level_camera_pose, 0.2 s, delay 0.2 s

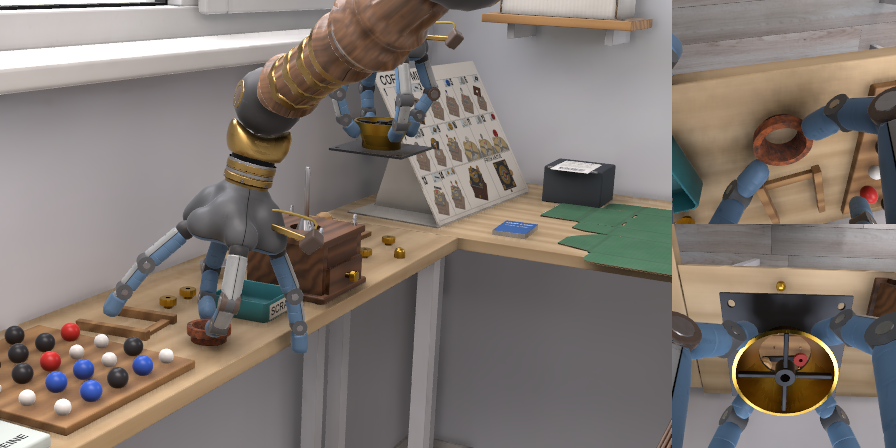R 85 251 1754, 0 100 0, -94 0 -34, 74, tips 0 -45 179, 46 0 178, 0 48 178, -47 0 178. L -139 439 1306, -23 97 -7, 23 -1 -97, 47, tips 0 34 164, 118 0 176, 1 -33 165, -118 0 177. Camera 461, 1 23 97, 100 -4 0
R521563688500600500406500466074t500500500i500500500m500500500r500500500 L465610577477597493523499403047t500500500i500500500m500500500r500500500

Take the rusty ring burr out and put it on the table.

R521562688500600500406500466059t500511497i486499495m499483494r513500496 L465610576477597493523499403065t500508510i518500490m500491509r482500490
